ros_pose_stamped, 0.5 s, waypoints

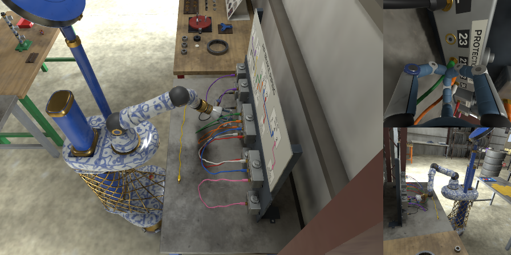R 653 208 74, 88 -16 -44, 25 -63 74, 0, tips 0 -9 133, 3 3 127, -10 6 133. Base. Camera 475 -745 1305, -4 59 -81, 100 3 -3
pose: {position: {x: 0.6530, y: 0.2085, z: 0.0735}, orientation: {x: 0.786, y: 0.322, z: 0.443, w: 0.286}}
gripper: {position: 0.0003}
thumb: {thumb_x: 0.0000, thumb_y: -0.0093, thumb_z: 0.1329}
index: {index_x: 0.0025, index_y: 0.0028, index_z: 0.1275}
middle: {middle_x: -0.0099, middle_y: 0.0058, middle_z: 0.1333}
base: {forward: 0.0000, left: 0.0000, turn_left: 0.000}

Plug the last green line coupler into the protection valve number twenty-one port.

pose: {position: {x: 0.6570, y: 0.2087, z: 0.0733}, orientation: {x: 0.785, y: 0.322, z: 0.444, w: 0.287}}
gripper: {position: 0.0227}
thumb: {thumb_x: 0.0000, thumb_y: -0.0212, thumb_z: 0.1332}
index: {index_x: 0.0180, index_y: 0.0106, index_z: 0.1329}
middle: {middle_x: -0.0179, middle_y: 0.0106, middle_z: 0.1326}
base: {forward: -0.0004, left: -0.0001, turn_left: 0.001}
